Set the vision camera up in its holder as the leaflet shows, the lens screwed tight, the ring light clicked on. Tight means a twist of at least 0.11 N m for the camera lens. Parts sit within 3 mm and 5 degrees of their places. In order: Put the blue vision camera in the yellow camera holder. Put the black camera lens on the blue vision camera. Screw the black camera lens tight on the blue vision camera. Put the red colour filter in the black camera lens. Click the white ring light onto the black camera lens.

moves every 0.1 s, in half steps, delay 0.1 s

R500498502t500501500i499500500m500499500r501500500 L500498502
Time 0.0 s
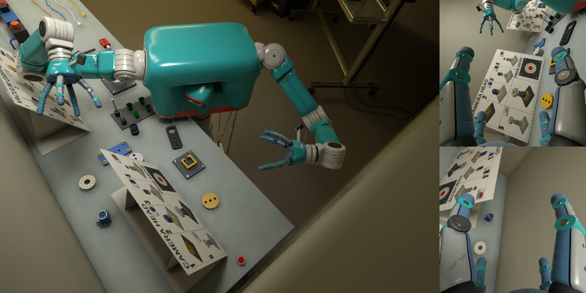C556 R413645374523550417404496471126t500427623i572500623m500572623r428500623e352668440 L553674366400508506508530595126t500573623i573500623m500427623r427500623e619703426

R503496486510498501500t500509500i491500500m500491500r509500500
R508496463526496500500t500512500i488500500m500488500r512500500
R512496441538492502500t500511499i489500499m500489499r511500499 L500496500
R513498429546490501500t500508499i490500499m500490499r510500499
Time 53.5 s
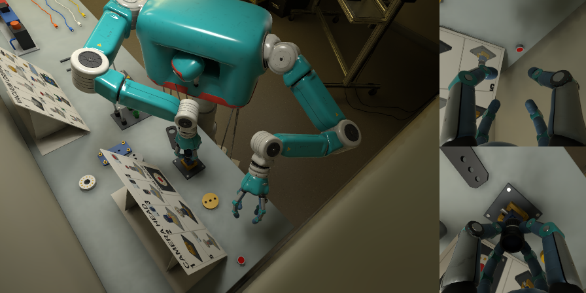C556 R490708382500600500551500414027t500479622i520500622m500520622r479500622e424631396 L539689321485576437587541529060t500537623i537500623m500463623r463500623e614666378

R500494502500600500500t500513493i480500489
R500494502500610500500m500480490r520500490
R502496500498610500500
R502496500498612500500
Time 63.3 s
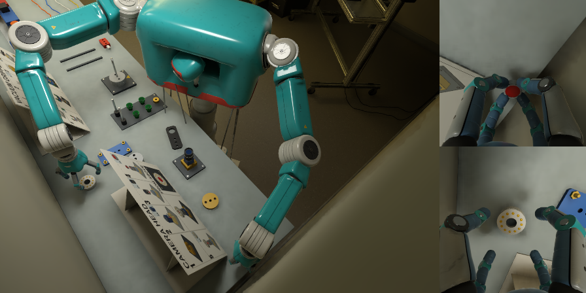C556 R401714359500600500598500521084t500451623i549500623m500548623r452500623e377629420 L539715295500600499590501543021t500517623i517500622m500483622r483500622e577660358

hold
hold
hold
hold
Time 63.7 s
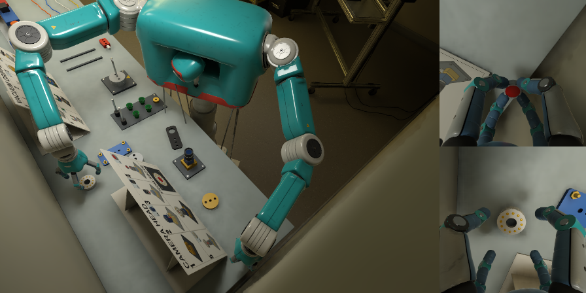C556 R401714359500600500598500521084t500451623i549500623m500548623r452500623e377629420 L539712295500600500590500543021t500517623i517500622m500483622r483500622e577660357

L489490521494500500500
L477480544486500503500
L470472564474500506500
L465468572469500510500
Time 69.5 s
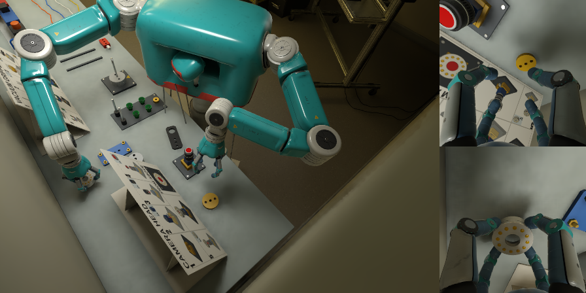C556 R401718359499600500598501521049t500469623i531500623m500532623r468500622e378632419 L513691354487593466577531556060t500537623i536500622m500464623r464500623e590647357

R500454502i477500491 L569484415467480520500
R502478502 L567484419469482520500
L556488434475486518500
L543490449481490515500
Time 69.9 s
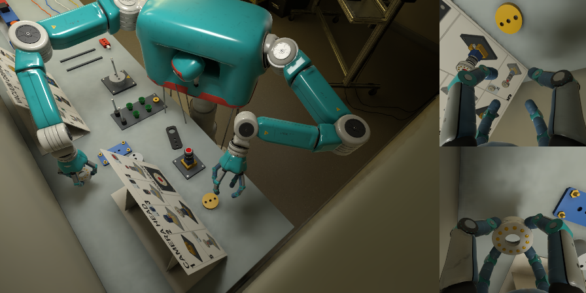C556 R401713359499600500598501521049t500469623i531500623m500532623r468500622e377629420 L526689336479581445563554556060t500537623i536500622m500464623r464500623e609645366

L524492472489494509500
hold
hold
hold
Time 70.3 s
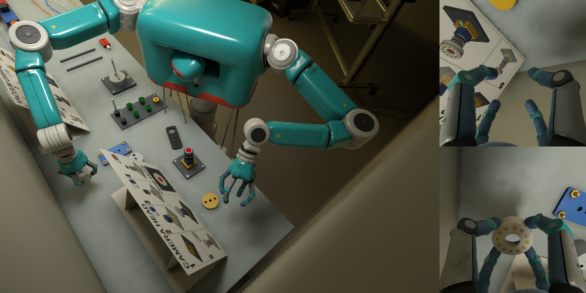C556 R401713359500600500598500521049t500469623i531500623m500532623r468500622e377629420 L529688332478577440559559555060t500537623i536500622m500464623r464500623e613645369

hold
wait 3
R505472508496494500500t500518493i475500489m500474489r526500489
R515448517492488503500t500519492i473500488m500473488r527500488
R535436540484482505500
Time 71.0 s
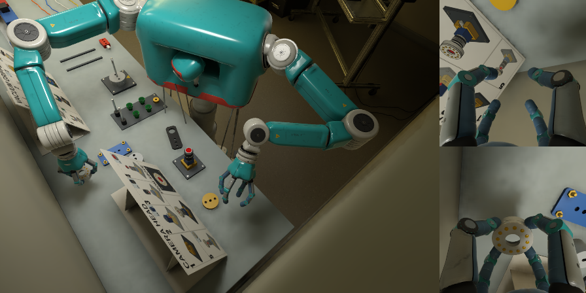C556 R403708360499600497597502525049t500469622i531500622m500532623r468500622e375625422 L529688332478577441559559555060t500537623i536500622m500464623r464500623e613645369

R554442563478476505500m500472488r528500488
R567456578476474506500t500520492i472500488
R576470583476474506500i472500487m500471487
R580482583478474505500e495480514
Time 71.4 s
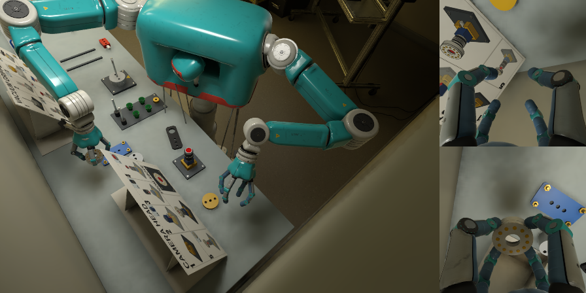C556 R416699375496598480590512541048t500470622i530500622m500531623r469500622e370617430 L529688332478577440559559555060t500537623i536500622m500464623r464500623e613645369

R587490578482474503500e508488493
R597492566492472501500 L500496502
R605490549500472498500
R612490533504474498500
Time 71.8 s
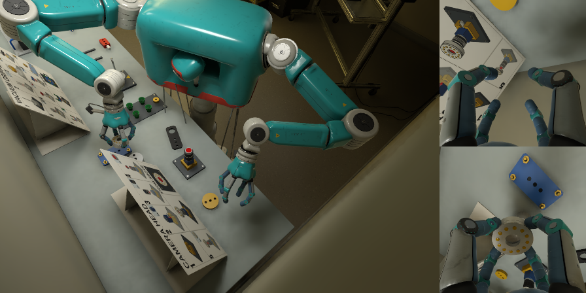C556 R437697388501596471580516558048t500470622i530500622m500531623r469500622e375616424 L529688332478577440559559555060t500537623i536500622m500464623r464500623e613645369

R613490519508474499500e577498427
R617490508514472501500e591492426
R618488500518472503500e600496431
R618488492520474505500e606500439
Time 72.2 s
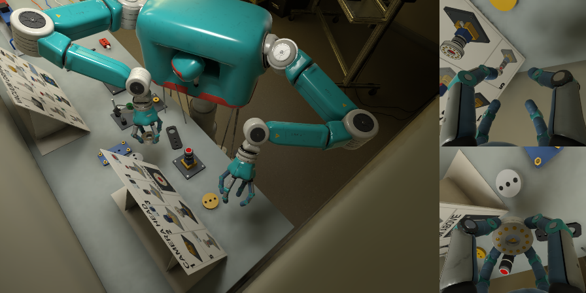C556 R462695390505598481567511573048t500470622i530500622m500531622r468500622e394615409 L529688332478577441559559555060t500537623i536500622m500464623r464500623e613645369

R615490486522474507500
R613490483523474509500
R605490479519476509500i473501488m500472488
R583492483512482505500
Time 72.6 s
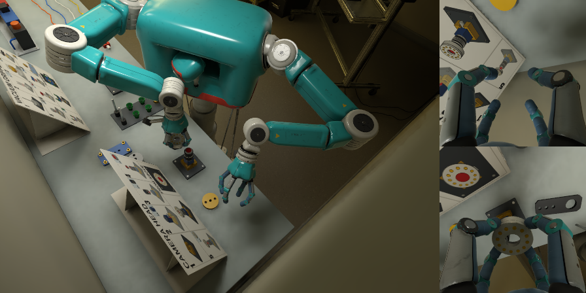C556 R486694386501600497551502586048t500470622i530500622m500531623r468500622e418618399 L529688332478577440559559555060t500537623i536500622m500464623r464500623e613645369

R559492488506490502500
R530494494
R510496499
hold
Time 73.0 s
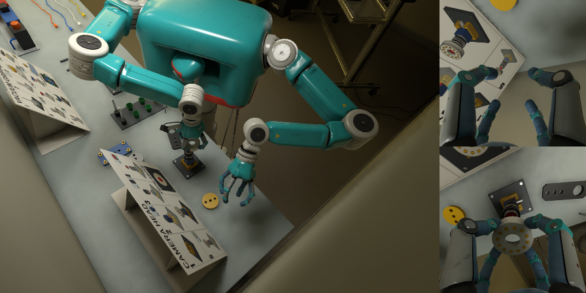C556 R494694384500600500548500588048t500470622i530500622m500531623r468500622e426619397 L529688332478577441559559555060t500537623i536500622m500464623r464500623e613645369

hold
R496500498
R494504496
R492506497
R492506497
